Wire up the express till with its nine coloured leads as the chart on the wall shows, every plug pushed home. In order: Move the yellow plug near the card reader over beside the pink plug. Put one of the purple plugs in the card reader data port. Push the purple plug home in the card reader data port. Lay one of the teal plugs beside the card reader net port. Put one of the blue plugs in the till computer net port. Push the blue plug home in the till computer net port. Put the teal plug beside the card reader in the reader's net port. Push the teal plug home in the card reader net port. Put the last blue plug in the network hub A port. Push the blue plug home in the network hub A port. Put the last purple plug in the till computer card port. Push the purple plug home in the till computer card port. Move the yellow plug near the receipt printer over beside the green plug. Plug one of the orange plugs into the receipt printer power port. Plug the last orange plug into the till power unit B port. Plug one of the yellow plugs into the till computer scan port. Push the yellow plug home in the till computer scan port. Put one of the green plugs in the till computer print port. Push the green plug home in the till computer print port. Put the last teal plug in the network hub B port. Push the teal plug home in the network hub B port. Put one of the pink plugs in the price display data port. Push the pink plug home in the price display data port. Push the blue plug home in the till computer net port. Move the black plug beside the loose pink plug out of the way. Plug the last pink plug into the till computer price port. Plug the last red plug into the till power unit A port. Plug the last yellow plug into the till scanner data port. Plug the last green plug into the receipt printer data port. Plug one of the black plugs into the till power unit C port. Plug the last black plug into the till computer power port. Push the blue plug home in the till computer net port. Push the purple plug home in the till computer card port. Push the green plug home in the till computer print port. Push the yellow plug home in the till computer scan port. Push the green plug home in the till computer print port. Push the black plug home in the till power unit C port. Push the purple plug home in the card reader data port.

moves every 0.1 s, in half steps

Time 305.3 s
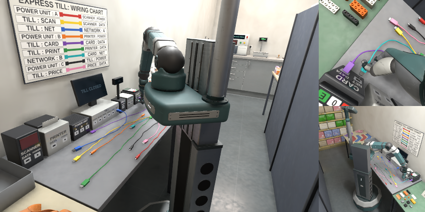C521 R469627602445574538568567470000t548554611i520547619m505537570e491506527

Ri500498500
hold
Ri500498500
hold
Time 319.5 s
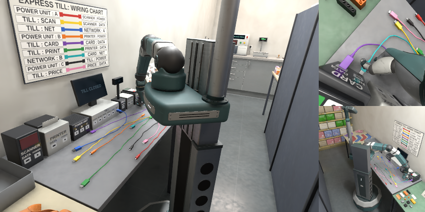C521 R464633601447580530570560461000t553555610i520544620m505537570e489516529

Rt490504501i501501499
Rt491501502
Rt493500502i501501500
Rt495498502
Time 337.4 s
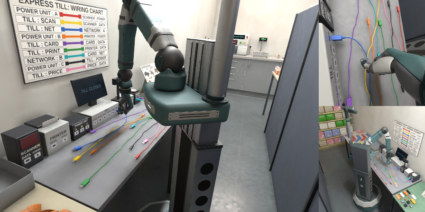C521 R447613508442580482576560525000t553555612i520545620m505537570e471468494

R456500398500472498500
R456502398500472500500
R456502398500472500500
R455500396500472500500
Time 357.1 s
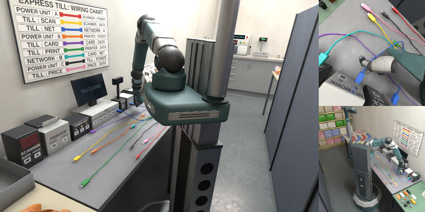C521 R461624576448580531568560459000t560555609i520542619m505537570e484493520

hold
Rt495500502
hold
hold
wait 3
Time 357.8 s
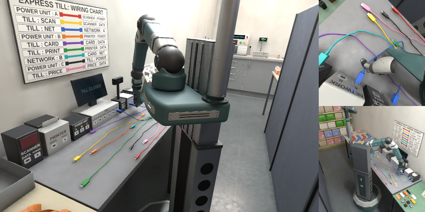C521 R461624576448580531568560459000t553555612i520545620m505537570e484493520

R497500503
R494500508
R494500508
R493500506
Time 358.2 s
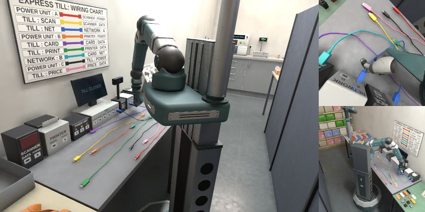C521 R460625577448580531568560459000t553555612i520545620m505537570e484494521

R492500502
R492500500
R492500500i501499499
R490500500i501497498
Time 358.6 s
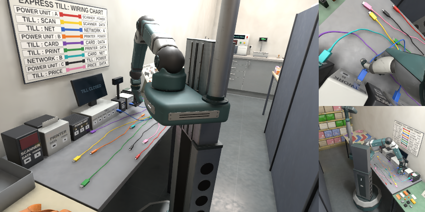C521 R459625577448580531568560459000t553555612i521548621m505537570e483494521

R488500503i500495497
R487498505i499492496
R485498508i498488494
R484498510i498484492
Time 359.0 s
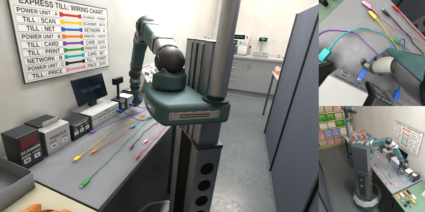C521 R458625577449580531568560458000t553555612i520550622m505537570e482494521

R483498513i498480489
R483498513i500479488
R483498513i499478486
Ri498477485
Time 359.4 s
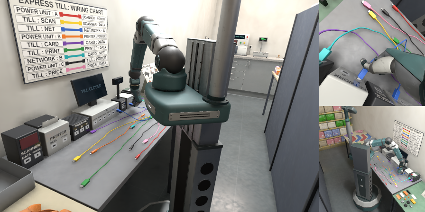C521 R458624576449580531568559458000t553555612i520550622m505537570e482495521

Ri497477484
Ri496477484
Ri495478484
Ri496479484
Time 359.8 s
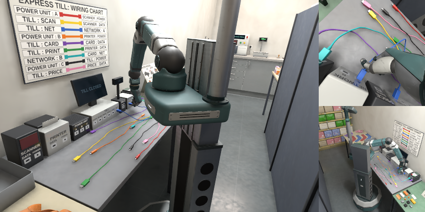C521 R457625577449580531568559457000t553555612i522546619m505537570e482495520

Ri497479485
Ri499480486
Ri500480487
R484498510i502481488
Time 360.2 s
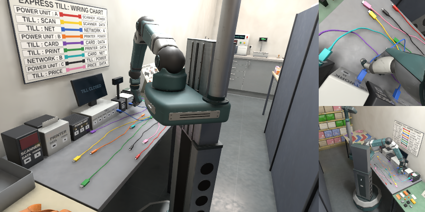C521 R458624577449580531568560457000t553555612i519544619m505537570e482495521

R491500504i502482489
R500502498i501484491
R505502497i500488493
R514500488i499505504
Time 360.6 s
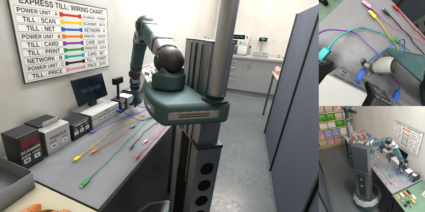C521 R458625576448580531568560459000t553555612i520529610m505537570e482494520

R516480490i500513508
R514466490i501514508
R516458490i501510505
R522458488500498500500
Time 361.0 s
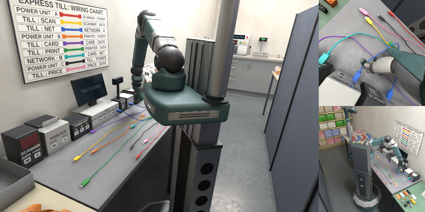C521 R462617574448580531568561459000t553555612i520544619m505537570e485487518

R526464481500494500500
R530476472500490500500
R533488459500484500500
R534496446500478500500
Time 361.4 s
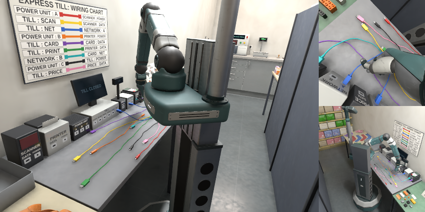C521 R469613566445579527572561466000t553555612i520545620m505537570e489480515

R532500440500466500500
R527500442500454498500
R513500453500444498500
R500500465500436498500
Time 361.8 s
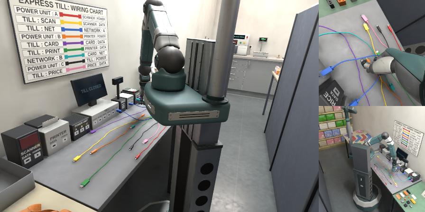C521 R473613554440580506579561494000t553555612i520545620m505537570e492475512

R491500471500424498500
R484500471500414498500
R480500470500408500500
R478500468500408500500
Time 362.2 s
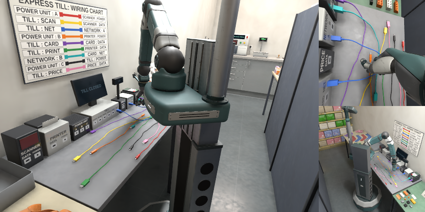C521 R469613547449580469568560543000t553555612i520545620m505537570e491474511

R477500467500408500500
R477500467500408500500
R477500465500408500500
R477500465500408500500
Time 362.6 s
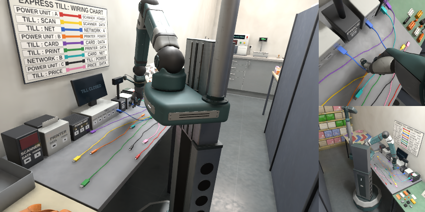C521 R466613539475580445532560573000t553555612i520545620m505537570e487474510

R474500463500406500500
R476500461500408500500
R475500459500408500500
R475500459500408500500
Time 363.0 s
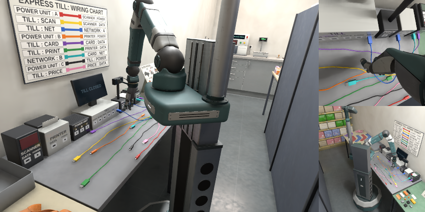C521 R462613531516580443478560577000t553555612i520545620m505537570e481474507

R477500456500408500500
R477500456500408500500
R478500454500408500500
R480500453500408498500
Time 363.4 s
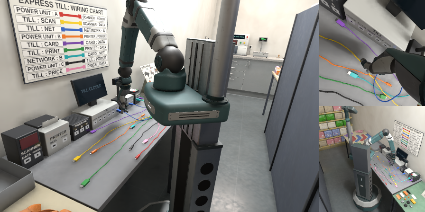C521 R458613521552580471430560540000t553555612i520545620m505537570e474473501

R480500453500408498500
R482500453500410500500
R484500452500410500500
R486500452500408500500
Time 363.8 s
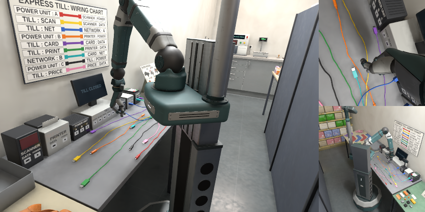C521 R454613513559580510421560487000t553555612i520545620m505537570e467471494

R486500452500408500500
R488500453500408498500
R489500455500408498500
R491500455500408500500
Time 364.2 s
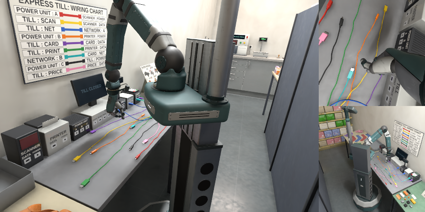C521 R451613504539580546448560440000t553555612i520545620m505537570e462469486

R491500455500408500500
R492500459500410500500
R492502461500408500500
R492502461500408500500
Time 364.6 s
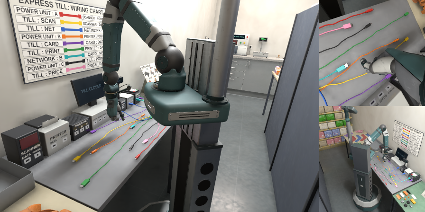C521 R447614496501580560497560420000t553555612i520545620m505537570e459468479

R493500463500410498500
R491500465500414500500
R486500468500422500500
R478504470500432500500
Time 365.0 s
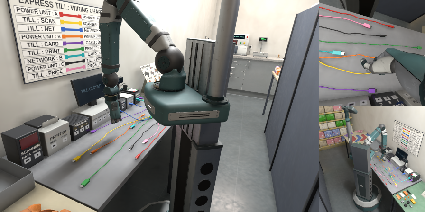C521 R443614488467580550544560433000t553555612i520545620m505537570e457467474

R458508473500442500500
R440512474500452500500
R427514473500464500500
R424516476500474500500
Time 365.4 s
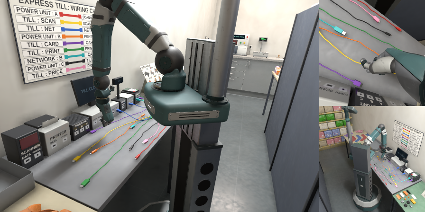C521 R430616482452580537563560451000t553555612i520545620m505537570e451470469

R437514481500482500500
R453508487500488500500
R476504494500494500500
hold
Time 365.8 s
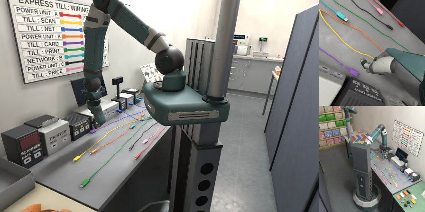C521 R421618479450580533567560456000t553555612i520545620m505537570e447473465

hold
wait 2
Rt495498503i501508505
Rt501498501
Ri500508505
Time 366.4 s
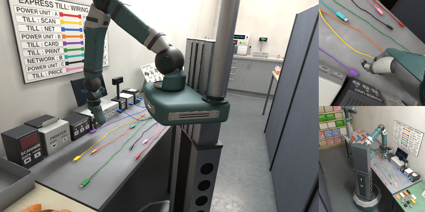C521 R421618479450580533567560456000t551554614i521551624m505537570e447473465

hold
hold
hold
hold
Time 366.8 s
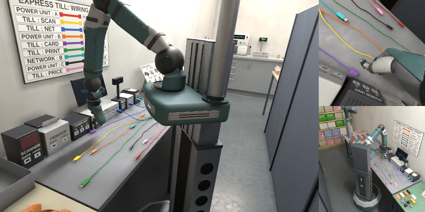C521 R421618479450580533567560456000t554553613i521555626m505537570e447473465

hold
hold
R493508520500506500500
R485516541500512500500
R483522554500514500500
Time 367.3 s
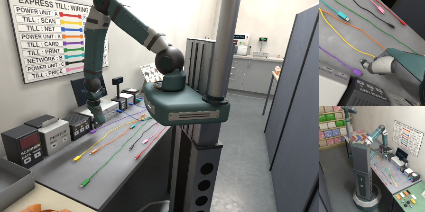C521 R420620483451580535565560453000t554553613i521555626m505537570e447475468

R482522558500516500500
R483522554500516500500
R484522545500514500500
R486524528
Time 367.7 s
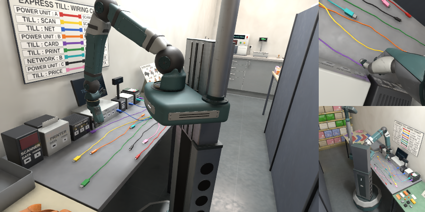C521 R416625495456580540559560446000t554553613i521555626m505537570e445481476

R491526515500504502500
R497524505
R500518500
R507512496
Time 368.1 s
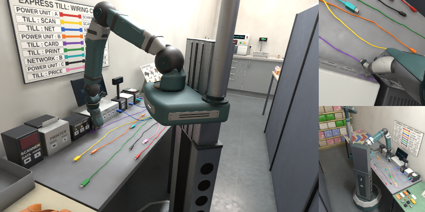C521 R415630497456580541558561445000t554553613i521554626m505537570e443486478

R511506495
Ri501501500
R504500499i502503500
Ri502504500
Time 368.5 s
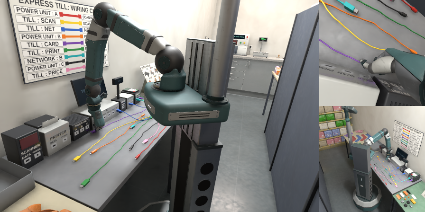C521 R417630496456580541558561445000t554553613i521553625m505537570e443486478

Ri502506501
Ri501506501
Ri499505502
R513502495i497504502
